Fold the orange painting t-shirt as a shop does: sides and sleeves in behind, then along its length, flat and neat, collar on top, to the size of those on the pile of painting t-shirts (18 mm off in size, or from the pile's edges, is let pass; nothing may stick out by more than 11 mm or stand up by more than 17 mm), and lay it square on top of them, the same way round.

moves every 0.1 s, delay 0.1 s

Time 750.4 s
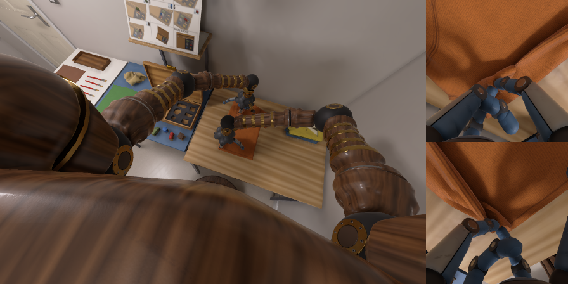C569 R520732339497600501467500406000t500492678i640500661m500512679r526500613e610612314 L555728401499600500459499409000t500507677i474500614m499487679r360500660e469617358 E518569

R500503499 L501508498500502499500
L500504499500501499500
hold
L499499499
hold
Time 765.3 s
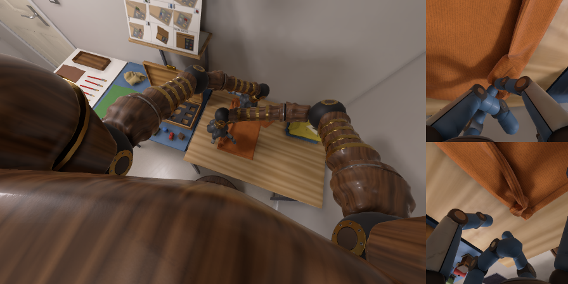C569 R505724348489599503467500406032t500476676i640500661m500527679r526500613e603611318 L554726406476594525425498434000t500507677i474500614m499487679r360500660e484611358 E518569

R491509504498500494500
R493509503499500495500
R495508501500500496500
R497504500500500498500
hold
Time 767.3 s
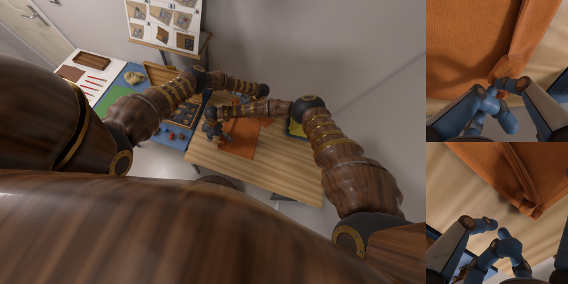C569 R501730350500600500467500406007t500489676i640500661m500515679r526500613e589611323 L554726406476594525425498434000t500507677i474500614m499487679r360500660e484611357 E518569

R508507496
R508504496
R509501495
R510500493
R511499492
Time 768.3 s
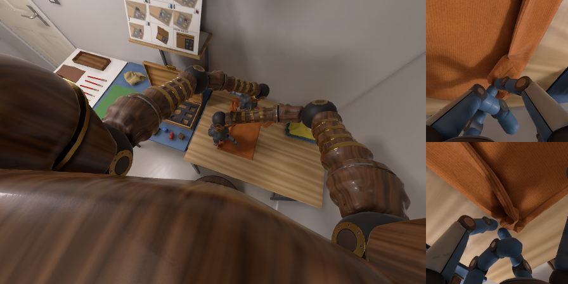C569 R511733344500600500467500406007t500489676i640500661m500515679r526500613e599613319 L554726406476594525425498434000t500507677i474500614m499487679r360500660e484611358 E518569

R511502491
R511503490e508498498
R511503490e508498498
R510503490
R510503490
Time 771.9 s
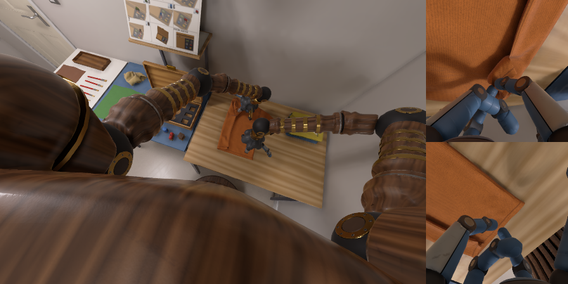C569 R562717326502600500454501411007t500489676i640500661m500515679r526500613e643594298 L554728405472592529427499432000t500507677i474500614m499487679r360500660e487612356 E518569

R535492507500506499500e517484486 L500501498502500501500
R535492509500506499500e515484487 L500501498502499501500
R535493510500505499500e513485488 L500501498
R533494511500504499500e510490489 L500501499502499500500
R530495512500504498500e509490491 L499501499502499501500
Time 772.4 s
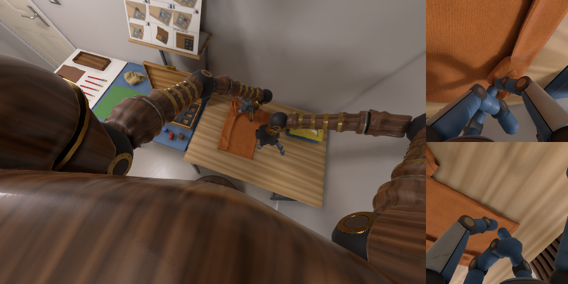C569 R582714331503600499445501417007t500489676i640500661m500515679r526500613e652585289 L555729405470590531428500431000t500507677i474500614m499487679r360500660e490612354 E518569

R527496512500504499500 L499500498
R525497511500504499500 L500500498501500500500
R522498510500504499500 L499500499501499500500
R517499509500503499500 L499500498501499501500
R510499505
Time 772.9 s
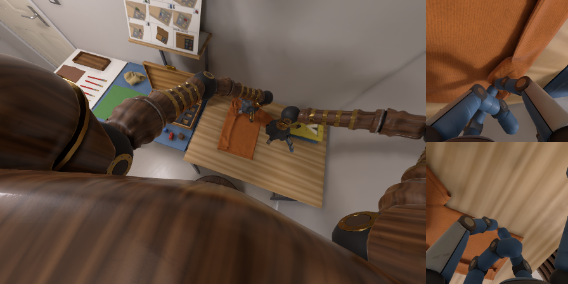C569 R596713338504600499439502421007t500489676i640500661m500515679r526500613e656580285 L555730405469589533429501430000t500507677i474500614m499487679r360500660e492613353 E518569

hold
L498499500
hold
hold
hold
R498499499
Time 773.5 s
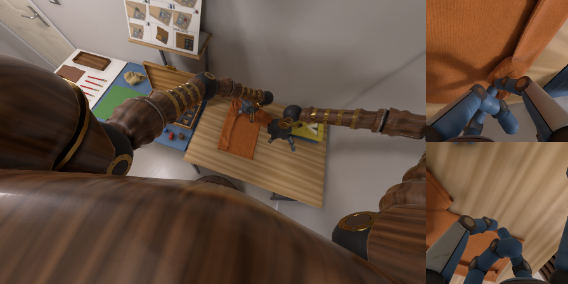C569 R598712339505600499438502421007t500489676i640500661m500515679r526500613e657580284 L555730405468589533429501430000t500507677i474500614m499487679r360500660e492613352 E518569

L498499499
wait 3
Lt500510502m501495500
hold
Lt500510502
Lt500510502m500495501
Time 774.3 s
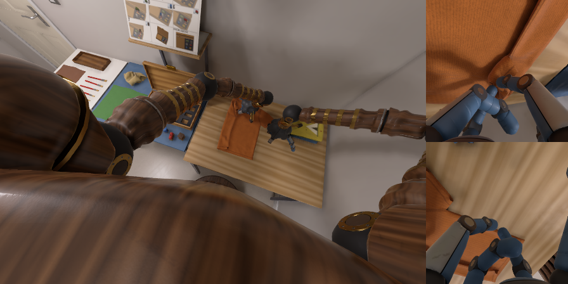C569 R597712339505600499438502421007t500489676i640500661m500515679r526500613e657580284 L555730405468589533429501430010t500514678i474500614m500485679r360500660e492613352 E518569

Lt500510501m500495500
Lt500510501m500495500
Lt500505499m500495500
Lt500500498m500495500
Lt500497497m500495500
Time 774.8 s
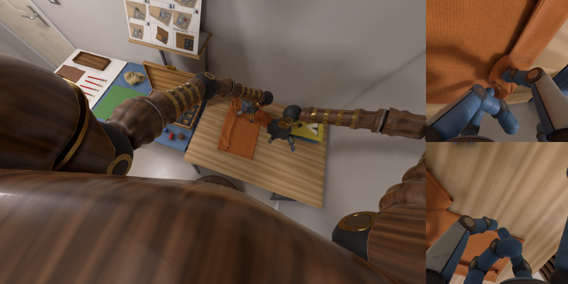C569 R598712339505600499438502421007t500489676i640500661m500515679r526500613e657580284 L555730405468589533429501430031t500528680i474500614m500478679r360500660e492613352 E518569

Lt500496497
hold
hold
hold
L498493499499500499500
L498486500498499497500
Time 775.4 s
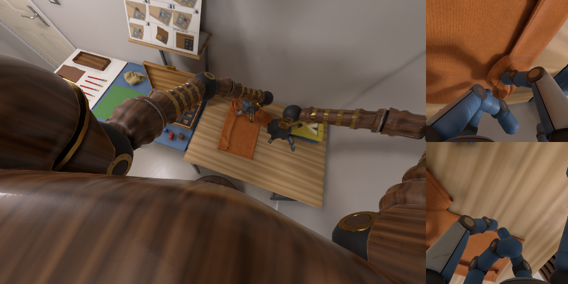C569 R598712339505600499438502421007t500489676i640500661m500515679r526500613e657580284 L555730405468589533429501430031t500524676i474500614m500473679r360500660e492613352 E518569

L498482501497498496500
L497481501496498496500e491490510
L497484503496498496500e492490509
L496488504495498496500
L492491506495498496500
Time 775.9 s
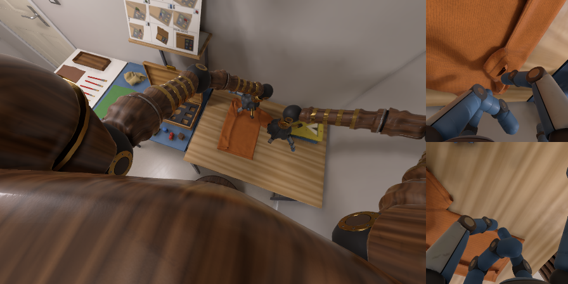C569 R598713339505600499438502421007t500489676i640500661m500515679r526500613e657580284 L555722405473592527431501428031t500524676i474500614m500473679r360500660e485609358 E518569

L487492511495498495500
L483494514494498495500
L479495517494498495500
L478497518495497495500
L478498518495497495500
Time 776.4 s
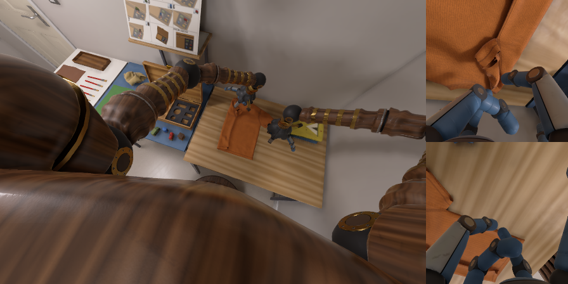C569 R598712339505600499438502421007t500489676i640500661m500515679r526500613e657580284 L548719412480597517434499425031t500524676i474500614m500473679r360500660e474607362 E518569

L480498516495498495500
L483499514495498495500e493500502
L486502512496498496500
L488503511497499497500
L489504509497499497500
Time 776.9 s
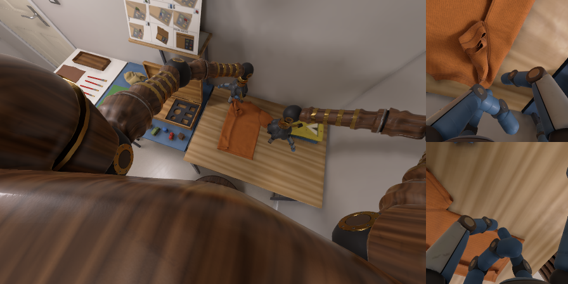C569 R598712339505600499438502421007t500489676i640500661m500515679r526500613e657580284 L539719420489599507437498422031t500524676i474500614m500473679r360500660e465608364 E518569

L490504507498499497500
L494502503499499498500
hold
hold
L498499499
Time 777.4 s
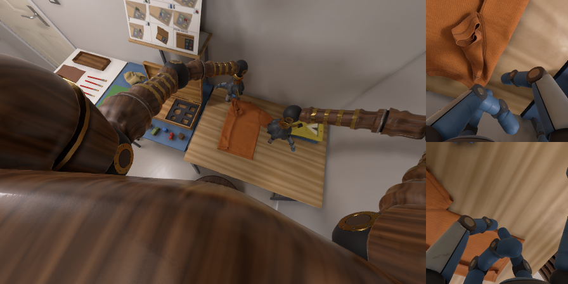C569 R598712339505600499438502421007t500489676i640500661m500515679r526500613e657580284 L536721423492600503438497421031t500524676i474500614m500473679r360500660e464609363 E518569

hold
hold
L498503497500497500500
L498507494500493499500
L498509493500492499500
L497508494500492499500
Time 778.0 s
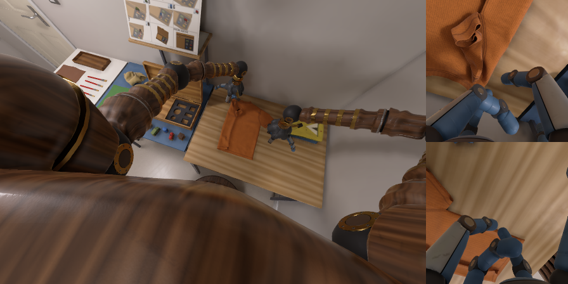C569 R598713339505600499438502421007t500489676i640500661m500515679r526500613e657580284 L536723422492600502442498418031t500524676i474500614m500473679r360500660e463611363 E518569

L497508494500491498500
L498508494501491498500
L498508495501491499500
L498507496500492499500
L500507496500494499500
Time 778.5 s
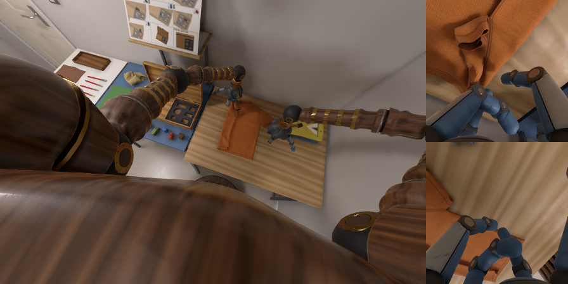C569 R598712339505600499438502421007t500489676i640500661m500515679r526500613e657580284 L535728420494600502457499410031t500524676i474500614m500473679r360500660e462614361 E518569

L502507495500497499500e509502497
L504507494
L507506495
L509505494
L509503494
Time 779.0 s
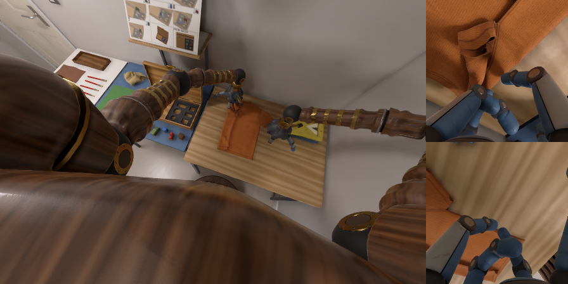C569 R598712339505600499438502421007t500489676i640500661m500515679r526500613e657580284 L537732418495600501462499408031t500524676i474500614m500473679r360500660e465616359 E518569

L508502494
L509501494
L509500494
L510500493
L510500493
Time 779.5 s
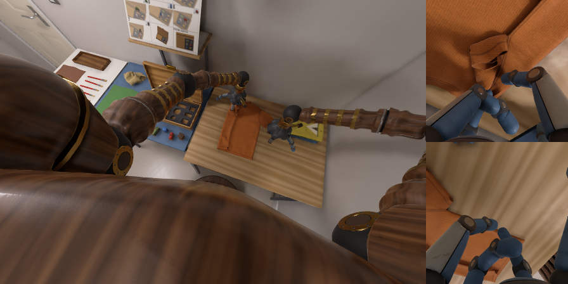C569 R598712339505600499438502421007t500489676i640500661m500515679r526500613e657580284 L543734415495600501462499408031t500524676i474500614m500473679r360500660e471617358 E518569

L510500493
L510500493
L510500493
L510499494
L510499494
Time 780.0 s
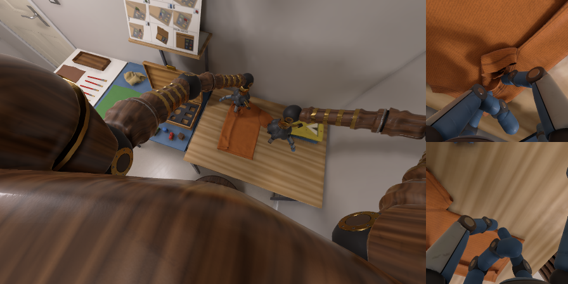C569 R598712339505600499438502421007t500489676i640500661m500515679r526500613e657580284 L549735412495600501462499408031t500524676i474500614m500473679r360500660e476618356 E518569

L510499493
L510499493e517497496
L510499494e518497495
L510498494e518499494
L511499493
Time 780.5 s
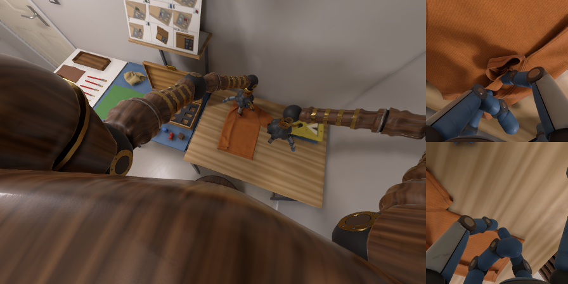C569 R598712339505600499438502421007t500489676i640500661m500515679r526500613e657580284 L556735409495600501462500408031t500524676i474500614m500473679r360500660e482617355 E518569

L510499494
L510499493
L510498493
L510498493
L510499493
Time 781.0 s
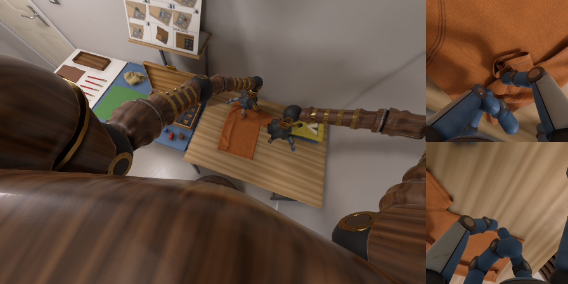C569 R598712339505600499438502421007t500489676i640500661m500515679r526500613e657580284 L562735406495600501462499408031t500524676i474500614m500473679r360500660e489617352 E518569

L510499493
L509499493
L509498494
L509498494
L509498494
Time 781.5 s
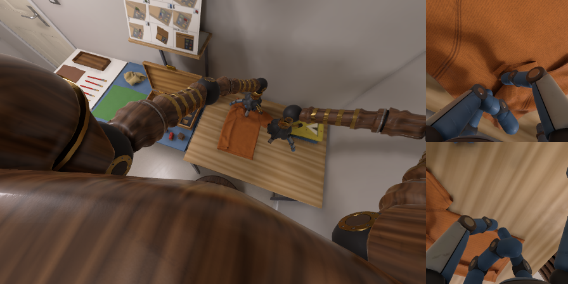C569 R598712339505600499438502421007t500489676i640500661m500515679r526500613e657580284 L569735404495600501462499408031t500524676i474500614m500473679r360500660e496616348 E518569

L508498493
L508497493
L508497494
L509495493
L508493493
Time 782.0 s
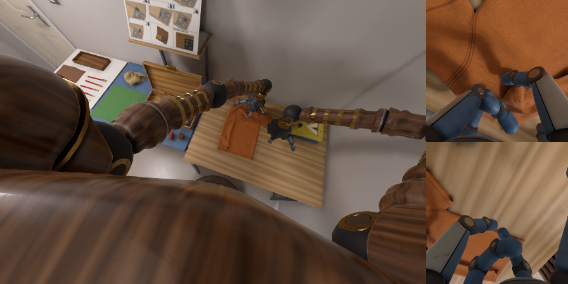C569 R597712339505600499438502421007t500489676i640500661m500515679r526500613e657580284 L575735401495600501462499408031t500524676i474500614m500473679r360500660e504616344 E518569

L504491495
L502491495
L500490496
L499489496
L498488497
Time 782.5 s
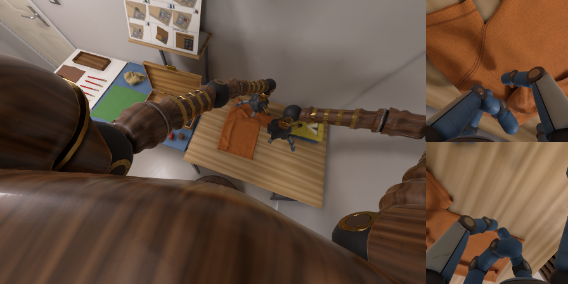C569 R597712339505600499438502421007t500489676i640500661m500515679r526500613e657580284 L578732399495600501462499408031t500524676i474500614m500473679r360500660e504614344 E518569

L499488496
L499488497e499492504
L498488497
L497491498
hold
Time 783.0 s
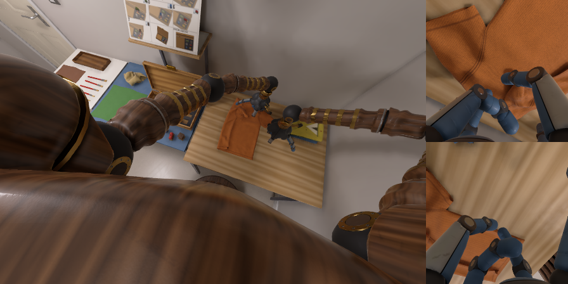C569 R597712339505600499438502421007t500489676i640500661m500515679r526500613e657580284 L579726398495600502462500408031t500524676i474500614m500473679r360500660e499612350 E518569

hold
hold
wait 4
L498498498
hold
hold
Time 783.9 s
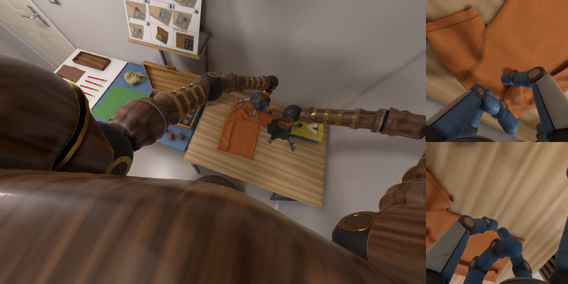C569 R597712339505600499438502421007t500489676i640500661m500515679r526500613e657580284 L579725398495600501462499408031t500524676i474500614m500473679r360500660e498612350 E518569

hold
Lt500495501m500505500
L498498499
hold
Lt500499500
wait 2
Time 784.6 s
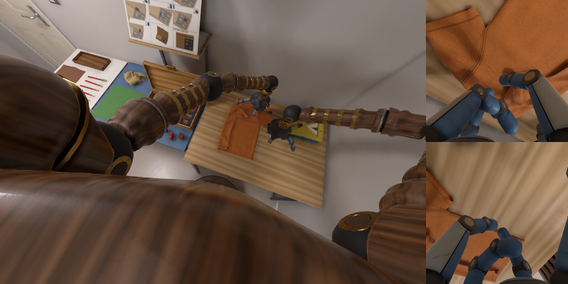C569 R597712339505600499438502421007t500489676i640500661m500515679r526500613e657580284 L578725398495600501462499408022t500519677i474500614m500478679r360500660e498612350 E518569

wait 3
L495497501500496500500
L492496504501492500500
L490495505501489499500
L490495505500489499500
L489495506500488499500
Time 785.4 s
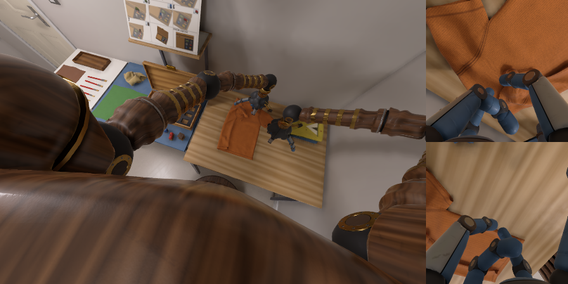C569 R597712339505600499438502421007t500489676i640500661m500515679r526500613e657580284 L576724400496600502474500403022t500519677i474500614m500478679r360500660e495612352 E518569

L489495507500487499500
L489496507500487500500
L488496508500486500500
L488496508500485499500
L487496509500485499500
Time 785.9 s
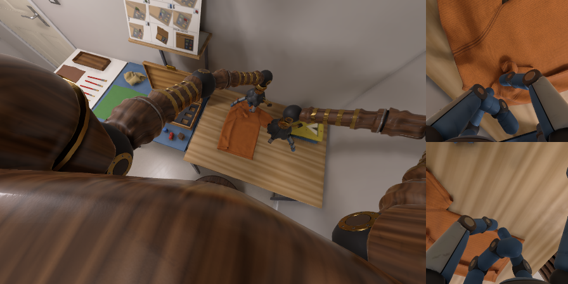C569 R597712339505600499438502421007t500489676i640500661m500515679r526500613e657580284 L570722405496600500499500400022t500519677i474500614m500478679r360500660e490612354 E518569

L486496510501484500500
L487497510501484500500e499496501
L487498509500483499500
L487498511500483499500
L486500511500483499500
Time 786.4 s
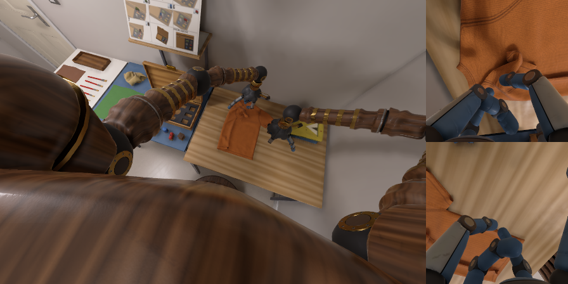C569 R598712339505600499438502421007t500489676i640500661m500515679r526500613e657580284 L564721411497600500531501405022t500519677i474500614m500478679r360500660e485611356 E518569

L486500511501483499500
L486500511501484499500
L487499511500484500500
L487500510500484500500
L488501510501485499500
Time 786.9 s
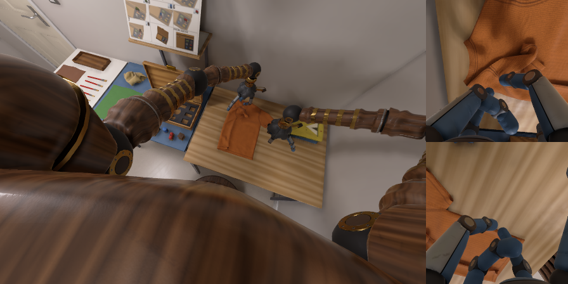C569 R598712339505600499438502421007t500489676i640500661m500515679r526500613e657580284 L558722418498600499559500419022t500519677i474500614m500478679r360500660e483612357 E518569

L489501509501485499500
L489501508500485499500
L490501507500486500500
L491502506501487500500
L493504504501489499500
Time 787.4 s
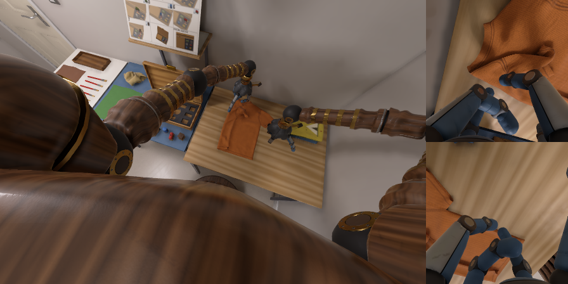C569 R598712339505600499438502421007t500489676i640500661m500515679r526500613e657580284 L553723423499600499580500439022t500519677i474500614m500478679r360500660e482613357 E518569

L493506504501489499500
L493506504500490500500
L494505502500491500500
L496502500
hold
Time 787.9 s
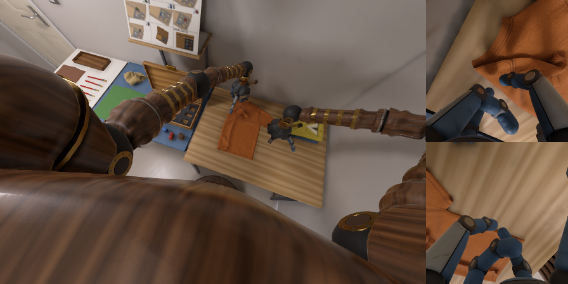C569 R598712339505600499438502421007t500489676i640500661m500515679r526500613e657580284 L550727426500600499590500455022t500519677i474500614m500478679r360500660e485614355 E518569

L498498498501500500500
hold
hold
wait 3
L498497497
hold
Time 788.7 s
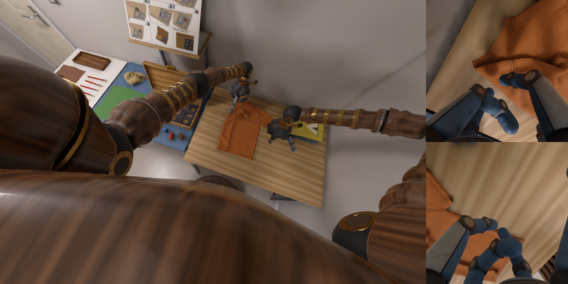C569 R598712339505600499438502421007t500489676i640500661m500515679r526500613e657580284 L550727426500600500590500456022t500519677i474500614m500478679r360500660e485614355 E518569

hold
hold
L498502497
L498506496
L499508495
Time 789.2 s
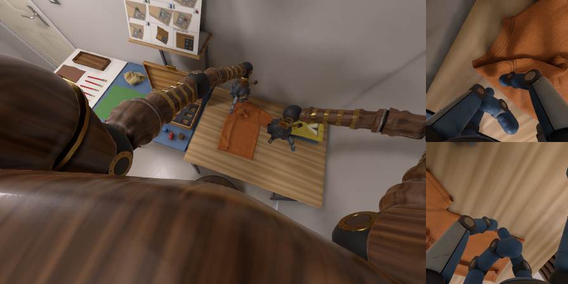C569 R598712339505600499438502421007t500489676i640500661m500515679r526500613e657580284 L550729426500600500590500456022t500519677i474500614m500478679r360500660e485614355 E518569

L499509495
L499511495
L497510494e542496479
L497504493e526497486
L497499494e506500496
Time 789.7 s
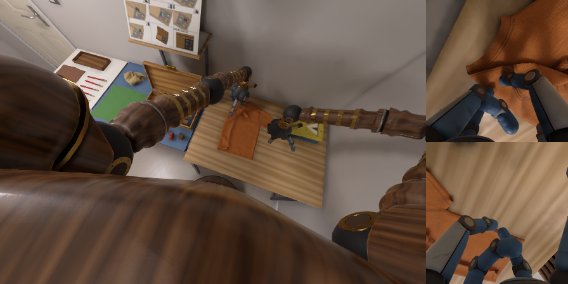C569 R598713339505600499438502421007t500489676i640500661m500515679r526500613e657580284 L551735424500600500590500455022t500519677i474500614m500478679r360500660e499614348 E518569

hold
hold
L496497496
hold
hold
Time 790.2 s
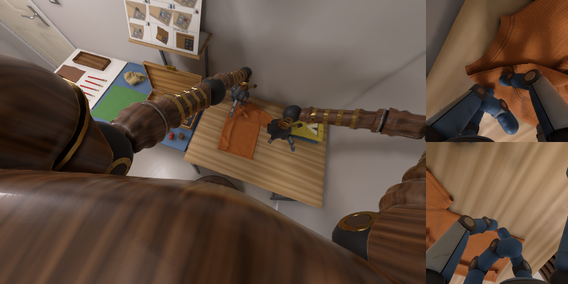C569 R598713339505600499438502421007t500489676i640500661m500515679r526500613e657580284 L551736425500600500590500456022t500519677i474500614m500478679r360500660e501614347 E518569

hold
Lt500495502m500505500
hold
Lt500493501m500505500
Lt500489497m500505500
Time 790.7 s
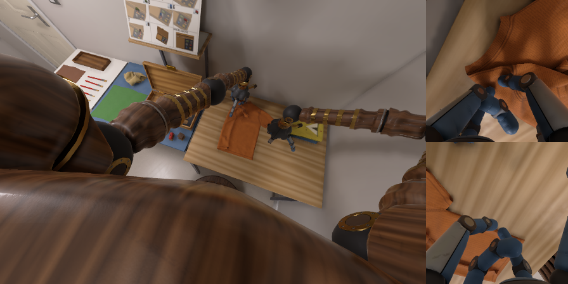C569 R598713339505600499438502421007t500489676i640500661m500515679r526500613e657580284 L551736425500600500590500456014t500515679i474500614m500482680r360500660e501614347 E518569

Lt500490496m500506499
Lm500507498
Lt500497498m500509497
Lm500508497
hold
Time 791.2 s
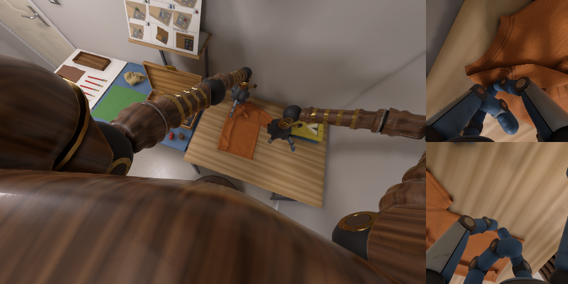C569 R598713339505600499438502421007t500489676i640500661m500515679r526500613e657580284 L551736425500600500590500456000t500505676i474500614m500489679r360500660e501614347 E518569

hold
Lm500505497
L496496496
L496494496e484502508
L495492496e470504515
L491492497e473503513
L491492498e484501507
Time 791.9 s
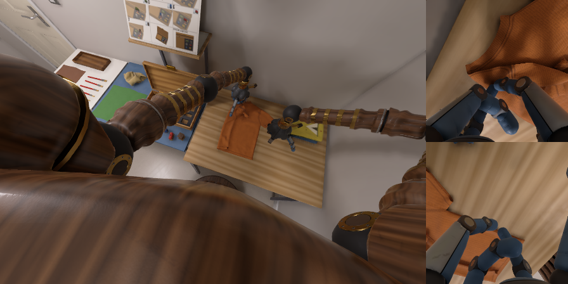C569 R597712339505600499438502421007t500489676i640500661m500515679r526500613e657580284 L550734425500600501590501456000t500506676i474500614m500490679r360500660e493615351 E518569

L491493499e492498503
L491494499e496499502
L491495500
L492497500
hold
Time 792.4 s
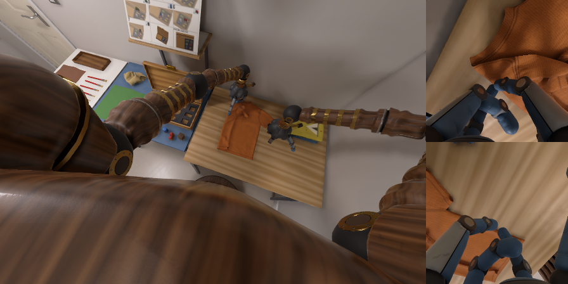C569 R598712339505600499438502421007t500489676i640500661m500515679r526500613e657580284 L547732425500600500590500456000t500506676i474500614m500490679r360500660e483616355 E518569

hold
hold
hold
L498497498e504500499
Re500502502 Le498505502
Re501503502 Le494509504
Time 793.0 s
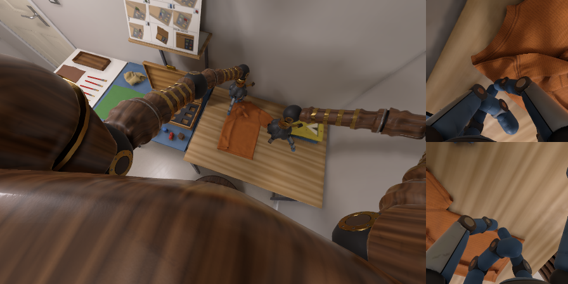C569 R598712339505600499438502421007t500489676i640500661m500515679r526500613e657580284 L546731426500600500590500456000t500506676i474500614m500490679r360500660e482615355 E518569

Re501505501 Le493510505
Re502506500 Le494510505
Re501506500 Le496509504
Re500505501 L499499498e500508502
R498500499
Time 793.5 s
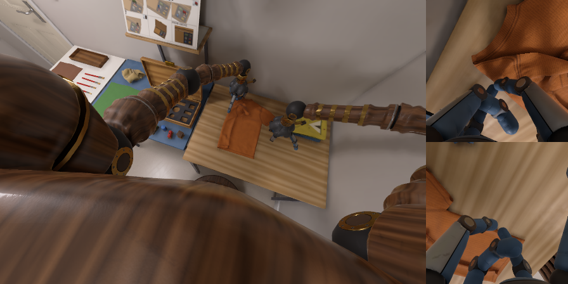C569 R598704339505600499438502421007t500489676i640500661m500515679r526500613e659573283 L546723426500600501590500456000t500506676i474500614m500490679r360500660e474613359 E518569

hold
hold
R499499499
hold
hold
